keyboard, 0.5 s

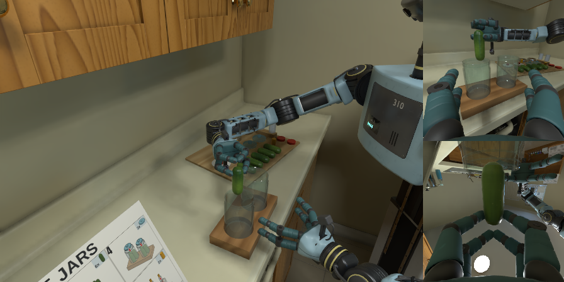R 58 388 602, 25 0 -97, 97 -1 25, 23, tips 18 -19 130, 19 20 131, -19 6 127, -19 -7 127. L 168 486 508, -54 0 84, 84 0 54, 112, tips 19 66 131, 19 -66 131, -19 -66 131, -19 66 131. Base. Camera 622, -1 46 89, 100 3 0

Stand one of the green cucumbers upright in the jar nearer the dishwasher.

R> f39 s1 x15
